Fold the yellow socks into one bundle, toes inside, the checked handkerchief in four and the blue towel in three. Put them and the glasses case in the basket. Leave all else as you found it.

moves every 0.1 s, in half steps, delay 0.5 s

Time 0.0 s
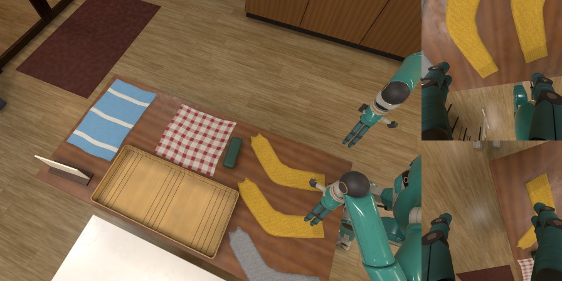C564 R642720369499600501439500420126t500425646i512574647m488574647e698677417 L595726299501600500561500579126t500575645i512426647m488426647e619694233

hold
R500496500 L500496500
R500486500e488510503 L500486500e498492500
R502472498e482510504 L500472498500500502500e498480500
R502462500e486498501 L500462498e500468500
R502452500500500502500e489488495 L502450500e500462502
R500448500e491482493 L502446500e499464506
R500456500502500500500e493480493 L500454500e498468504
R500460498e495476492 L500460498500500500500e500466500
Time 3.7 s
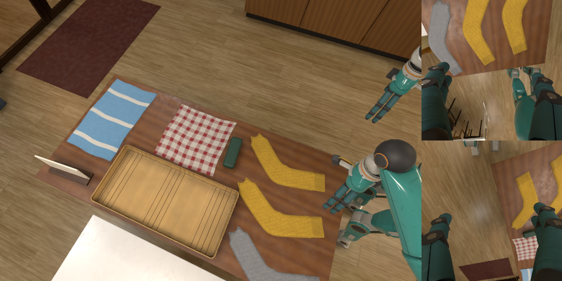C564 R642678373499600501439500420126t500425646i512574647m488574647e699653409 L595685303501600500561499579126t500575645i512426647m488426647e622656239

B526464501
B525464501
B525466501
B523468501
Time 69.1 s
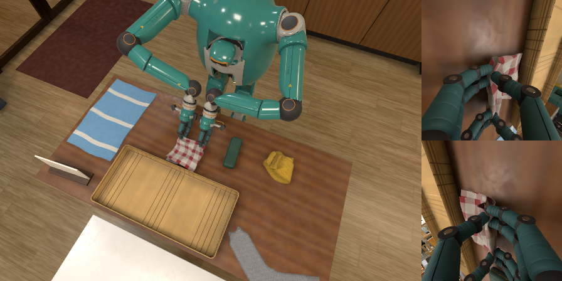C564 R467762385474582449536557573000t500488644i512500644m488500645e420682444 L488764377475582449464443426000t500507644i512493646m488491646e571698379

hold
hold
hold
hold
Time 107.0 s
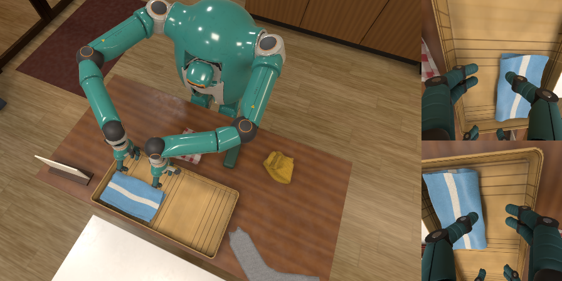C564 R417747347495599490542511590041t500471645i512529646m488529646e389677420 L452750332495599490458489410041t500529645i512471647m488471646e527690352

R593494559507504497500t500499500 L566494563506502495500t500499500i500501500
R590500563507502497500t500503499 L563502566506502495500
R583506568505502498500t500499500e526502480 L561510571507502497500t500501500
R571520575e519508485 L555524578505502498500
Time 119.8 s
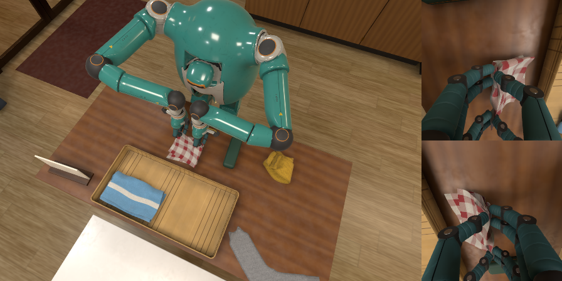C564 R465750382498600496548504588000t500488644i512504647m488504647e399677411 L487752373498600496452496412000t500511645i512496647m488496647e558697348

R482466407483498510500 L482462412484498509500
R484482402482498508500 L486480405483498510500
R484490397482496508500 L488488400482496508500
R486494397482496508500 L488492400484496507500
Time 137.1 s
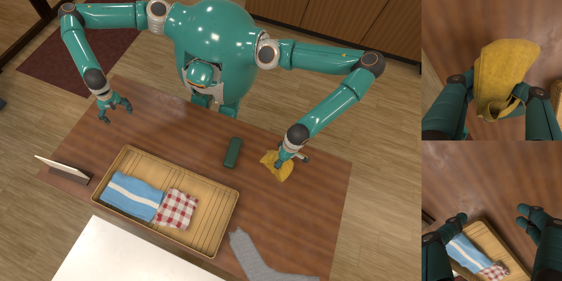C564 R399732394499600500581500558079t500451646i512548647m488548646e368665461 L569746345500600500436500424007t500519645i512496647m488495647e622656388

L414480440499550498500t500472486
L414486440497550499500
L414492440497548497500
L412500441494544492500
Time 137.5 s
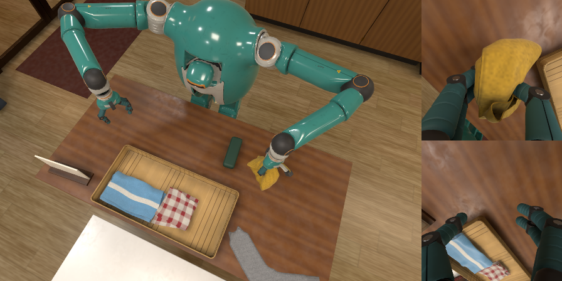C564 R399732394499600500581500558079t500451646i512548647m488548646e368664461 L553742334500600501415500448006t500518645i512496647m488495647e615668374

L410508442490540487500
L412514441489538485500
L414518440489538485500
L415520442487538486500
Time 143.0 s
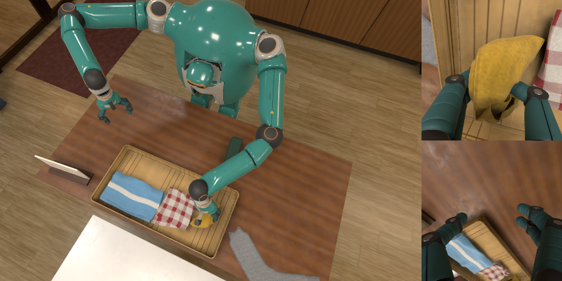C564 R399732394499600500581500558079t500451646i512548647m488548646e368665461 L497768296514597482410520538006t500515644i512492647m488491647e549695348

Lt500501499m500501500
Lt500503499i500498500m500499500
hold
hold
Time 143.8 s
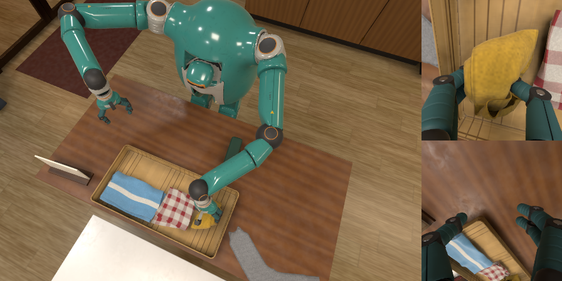C564 R399732394499600500581500558079t500451646i512548647m488548646e368665461 L497768296514597482410520538025t500522645i512479647m488479646e549695348

hold
Lt500504500i500496500m500495500
Li500496500m500496500
hold
hold
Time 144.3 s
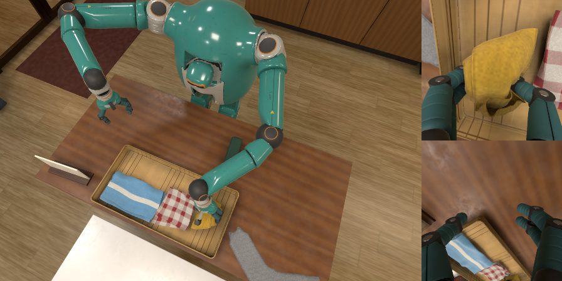C564 R399732394499600500581500558079t500451646i512548647m488548646e368665461 L497767296514597482410520538034t500526645i512475647m488475646e549695348

L500498500t500504500i500496500m500496500
Lt500504500i500496500m500496500
hold
hold
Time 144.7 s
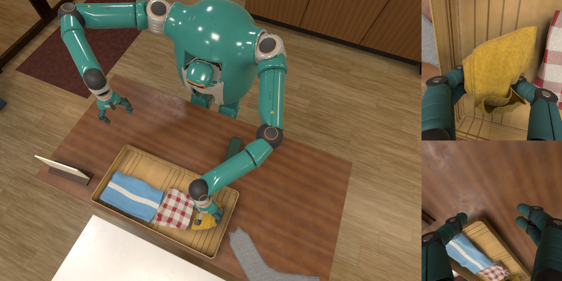C564 R399732394499600500581500558079t500451646i512548647m488548646e368665461 L497767296514597482410520538041t500530645i512471647m488471646e549695348

L500496500t500505500i500495500m500495500
L500492500t500504500i500496500
L500486500t500507500i500493500m500493500
L500480500
L500476500t500507500i500493500m500493500
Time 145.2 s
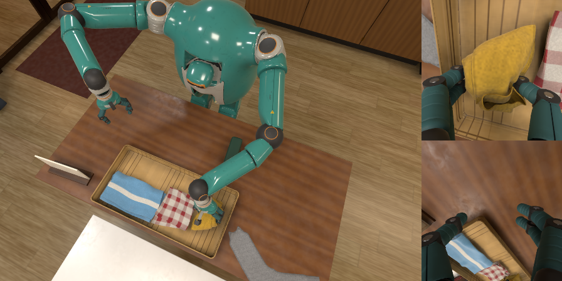C564 R399732394499600500581500558079t500451646i512548647m488548646e368665461 L497767296514597482410520538049t500534645i512467647m488468646e549695348

L501476502i500494500
L502470504t500506500i500493500m500493500
L503458507
L506444517t500504500i500496500m500496500
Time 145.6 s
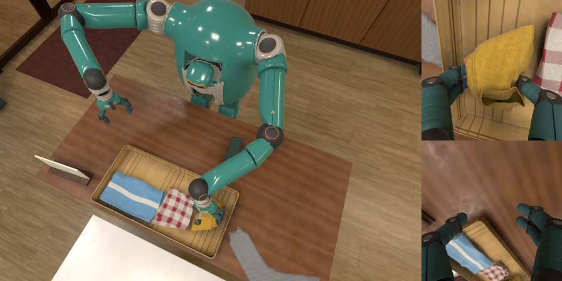C564 R399732394499600500581500558079t500451646i512548647m488548646e368665461 L497766296514597482410520539058t500538645i512463647m488463646e550694348

L511434528502498499500
L520444548505490502500t500501500i500499500
L529466575510476507500
L536486594513468509500t500499500i500501500m500501500
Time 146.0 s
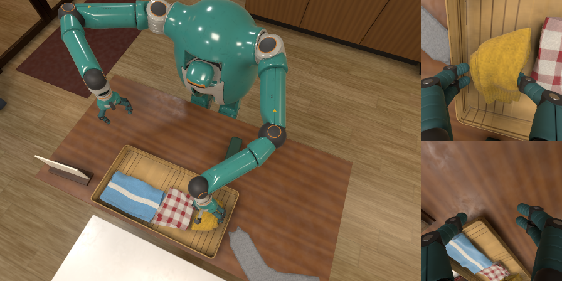C564 R399732394499600500581500558079t500451646i512548647m488548646e368665461 L497760296514597482410520538071t500545645i512456647m488456646e551691347

L537494602514466511500
L536498604514466511500t500498500m500502500
L538502604516464510500t500493500i500505500m500505500
L538502604517464512500t500498500i500502500m500502500
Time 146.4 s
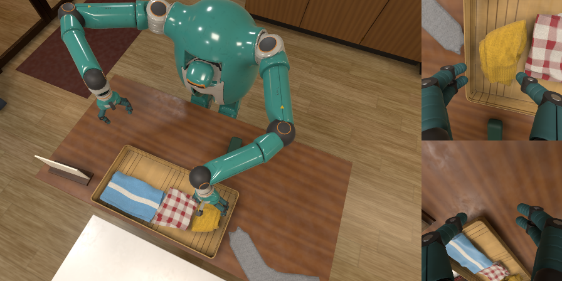C564 R399732394499600500581500558079t500451646i512548647m488548646e368665461 L499747303514598484409519536078t500548645i512453647m488453647e558685347

L538504604517466512500t500492500i500507500m500507500
L536510600516476510500t500502500i500500499m500499500
L537522595516492506500i500499500m500499500
L536536589517516503500t500505500m500496500
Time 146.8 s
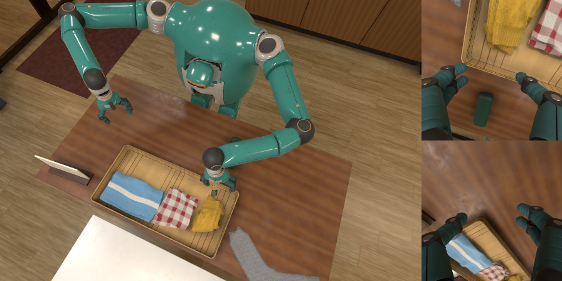C564 R399732394500600500581500558079t500451646i512548647m488548646e368665461 L507745324509599495402510515077t500547645i512453647m488454646e574685349

L533546582518540501500
L529548568517548499500t500502500i500498500m500498500
L523540551513540499500
L514526531506526499500
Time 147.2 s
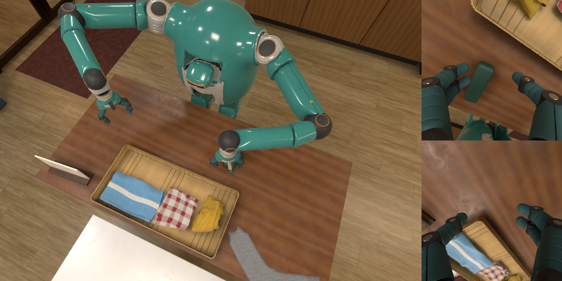C564 R399732394500600500581500558079t500451646i512548647m488548646e368665461 L515745346501600507400501492066t500541645i512458647m488458647e589686354

L506510513
hold
L500500500
hold
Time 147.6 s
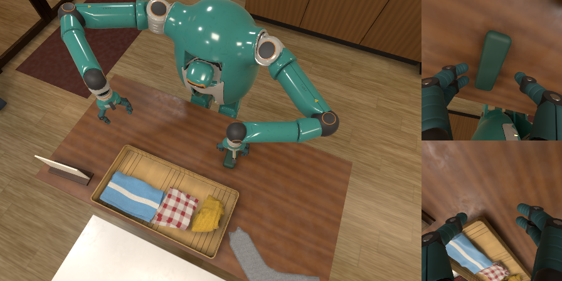C564 R399732394500600500581500558079t500451646i512548647m488548646e368665461 L522754363503598518401500515074t500546645i512455647m488455647e596689358

L499506503502504499500
L496516506502508499500
L494526507500508500500t500499500i500501500m500501500
L494534507500508500500
L495538504500506500500t500498500i500502500m500502500
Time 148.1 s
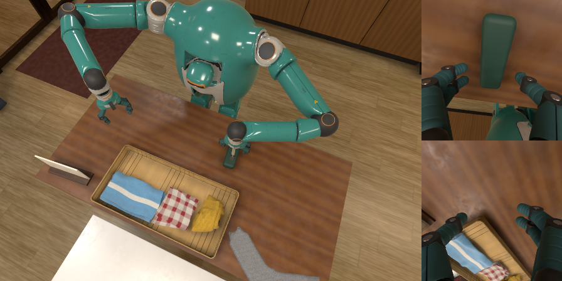C564 R399732394499600500581500558079t500451646i512548647m488548646e368665461 L524757368505598520403499526075t500547645i512454647m488454647e596691359

L499538503t500491500i500506500m500506500
L500532500t500497500i500502500m500502500
L500524500t500489499i500508499m500508499
L500516500t500502500i500501500m500499500
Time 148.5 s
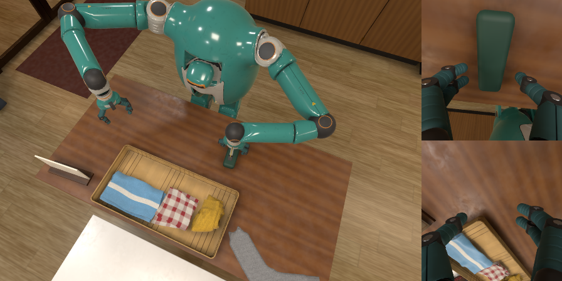C564 R399732394499600500581500558079t500451646i512548647m488548646e368665461 L524761369506598520405500531075t500546645i512454647m488455647e595693358

L500508500i500499500m500499500
hold
Li500498500
Lt500490500i500510500m500509500
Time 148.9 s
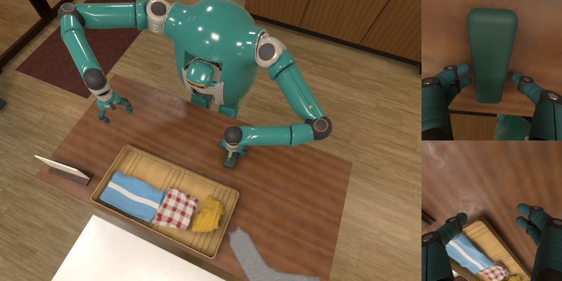C564 R399732394499600500581500558079t500451646i512548647m488548646e368665461 L523768369507598520405500533066t500541645i512458647m488458647e594698359

Lt500488500i500512500m500512500
Lt500488500i500512500m500512500
Lt500497500i500503500m500503500
Lt500486496i500510498m500509498
Lt500475492i500518496m500518496
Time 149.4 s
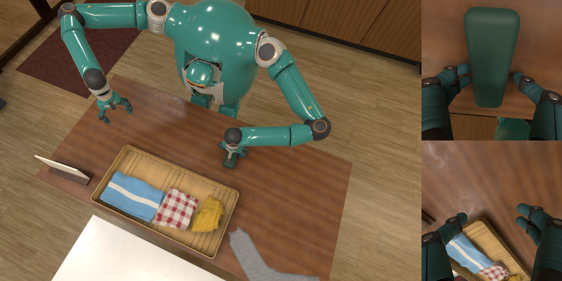C564 R399732394499600500581500558079t500451646i512548647m488548646e368665461 L523770369507598520405500533067t500542645i512458646m488458646e594699359

Lt500471489i500522494m500522494
Lt500472490i500522494
Lt500471490i500525493m500524493
hold
hold
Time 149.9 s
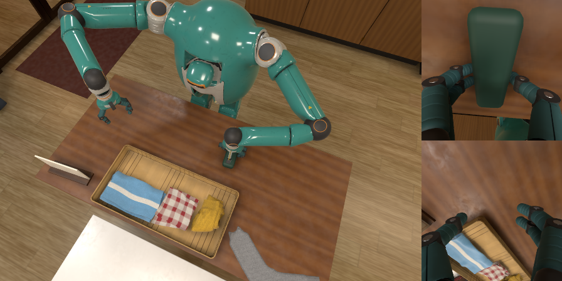C564 R399732394499600500581500558079t500451646i512548647m488548646e368665461 L523770369506598520405500532049t500533645i512467647m488467647e594699359

L500480500
L498458501
L493438499e497464488
L482430495500498500500
L453440484500482500500
L423458476500466500500
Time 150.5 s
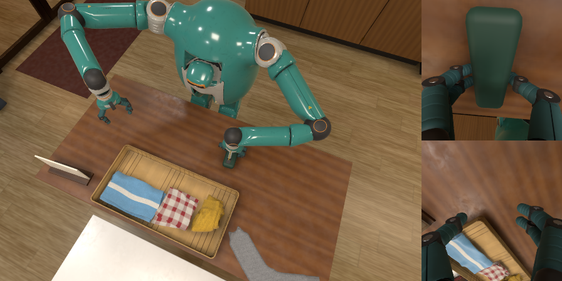C564 R399732394499600500581500558079t500451646i512548647m488548646e368665461 L523770369506598520405500532048t500532645i512467646m488467646e594699359

L405474470500458500500
L400482468498456501500
L400486468498458501500
L401486470500458500500
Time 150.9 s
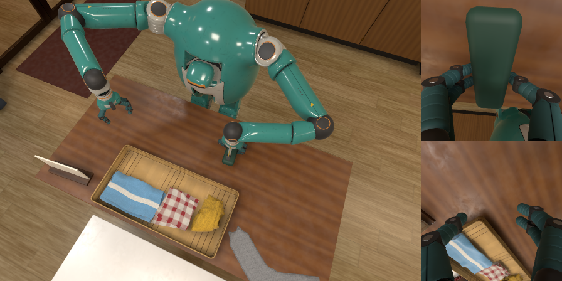C564 R399732394499600500581500558079t500451646i512548647m488548646e368665461 L522758369506598520405499532048t500532645i512467646m488467646e593693357

L401486470501458502500
L400484468499458503500
L400486468496458502500
L398488469498458501500
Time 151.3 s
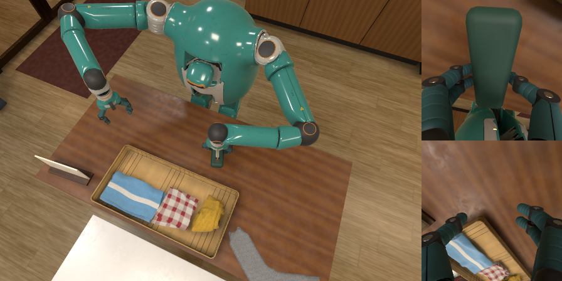C564 R399732394499600500581500558079t500451646i512548647m488548646e368665461 L503752363501598521400500504048t500532645i512467646m488467646e578694351

L398494469499456503500
L400498468499454503500
L400506468498450501500
L400510468498446501500
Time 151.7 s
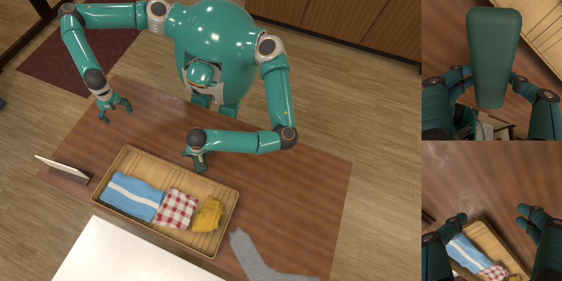C564 R399732394499600500581500558079t500451646i512548647m488548646e368665461 L481749357495598521404501473048t500532645i512467646m488467646e559695348

L398514469497446503500
L404516471497448503500
L421514476498456501500
L443508482498468501500
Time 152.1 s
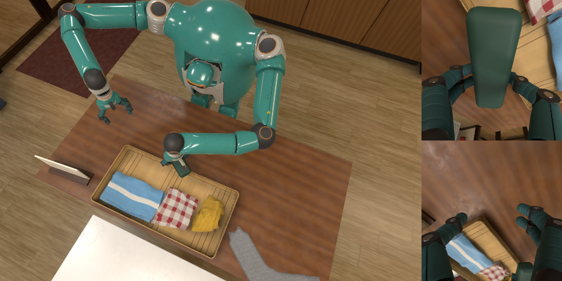C564 R399732394499600500581500558079t500451646i512548647m488548646e368665461 L459747350489598518417501444048t500532645i512467646m488467646e540694349

L469504490498484501500
L491502495498494501500
hold
hold
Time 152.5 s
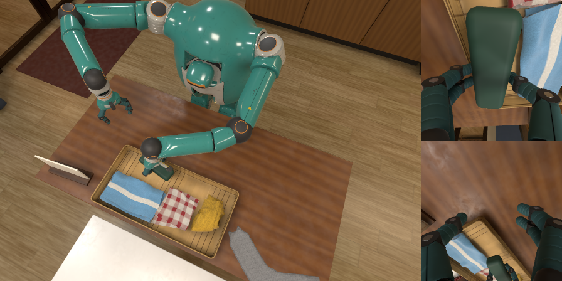C564 R399732394499600500581500558079t500451646i512548647m488548646e368665461 L438750344483598512445501416048t500532645i512467646m488467646e521693355

L500514500
L499532498
L501546497
L501550497
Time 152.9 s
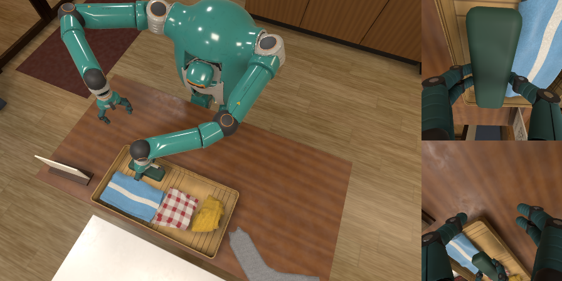C564 R399732394499600500581500558079t500451646i512548647m488548646e368665461 L430752342482598509459501409048t500532645i512467646m488467646e512692360

L500548500
L500542500
L502532499
L500524500
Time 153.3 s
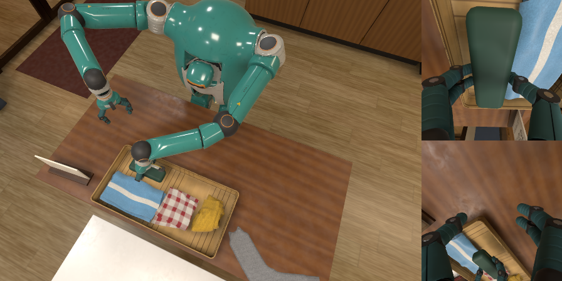C564 R399732394499600500581500558079t500451646i512548647m488548646e368665461 L430755341481598509459500409048t500532645i512467646m488467646e512694360

hold
L500502500
hold
hold
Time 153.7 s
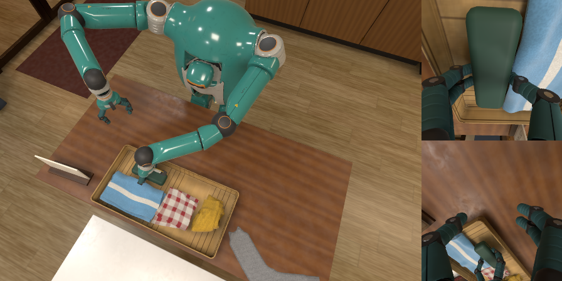C564 R399732394499600500581500558079t500451646i512548647m488548646e368665461 L430765341481598509459500409048t500532645i512467646m488467646e510698362

Lt500473491i500523494m500522494
Lt500476492i500520495m500520495
Lt500478494i500519496m500519496
Lt500483496i500514497m500514497
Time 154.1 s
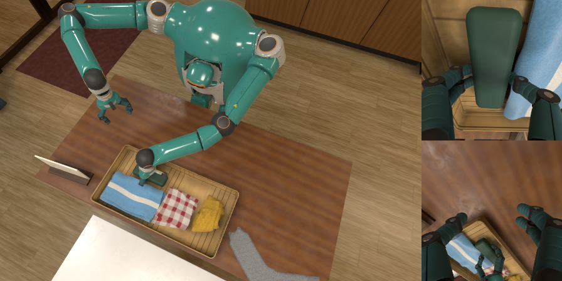C564 R399732394499600500581500558079t500451646i512548647m488548646e368665461 L430768341481598509459500409048t500532645i512467646m488467646e510700363

Lt500496499i500504499m500504499
L500498500t500506500i500496500m500496500
Lt500508500i500495500m500495500
Lt500507500i500495500m500495500
hold
Lt500501500i500499500m500499500
L500498500t500501500i500498500m500498500
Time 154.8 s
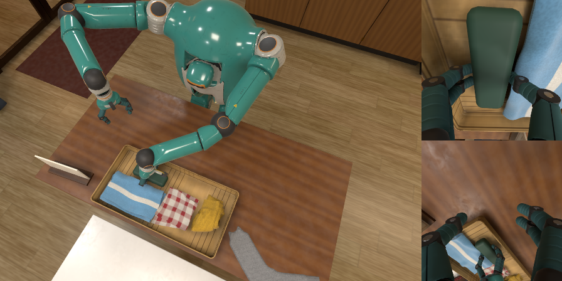C564 R399732394499600500581500558079t500451646i512548647m488548646e368665461 L430768341481598509459500409050t500533645i512466647m488466646e510700363

L500484500
L500466500
L502450499
L507442501500502500500t500501500i500499500
L530442499499506498500
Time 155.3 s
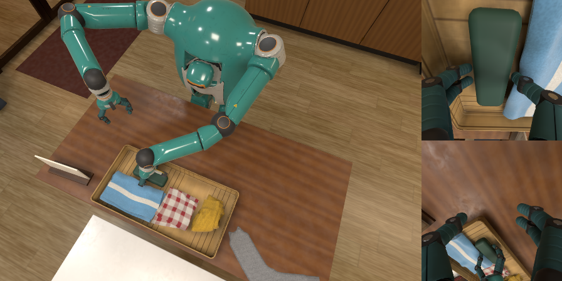C564 R399732394499600500581500558079t500451646i512548647m488548646e368665461 L430768341481598509459500409061t500540645i512461647m488461646e510700363

L557448500498508496500t500502500i500498500m500498500
L582462498498512496500
L599474497496516495500t500502500i500498500m500497500
L608482497495518494500m500498500
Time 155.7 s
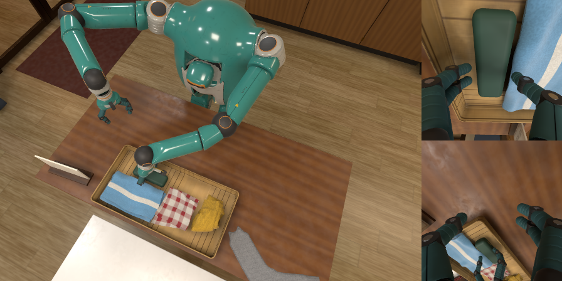C564 R399732394499600500581500558079t500451646i512548647m488548646e368665461 L430762341481598509459500409063t500541645i512460647m488460646e511697361

L609482499497518493500t500502500i500498500m500498500
L608482497499518494500
L608482497498518495500t500503500i500498500m500498500
L608482497497518493500i500498500
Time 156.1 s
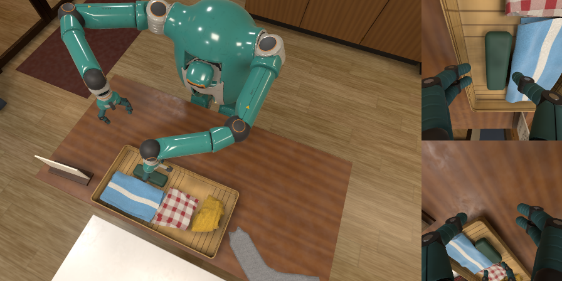C564 R399732394500600500581500558079t500451646i512548647m488548646e368665461 L441751341483598508453499412066t500542645i512459647m488459646e524693354

L608480497497518493500i500497500m500498500
L608480497497518493500i500498500
L607480498497518493500t500502500i500498500m500498500
L607480498497516493500m500498500
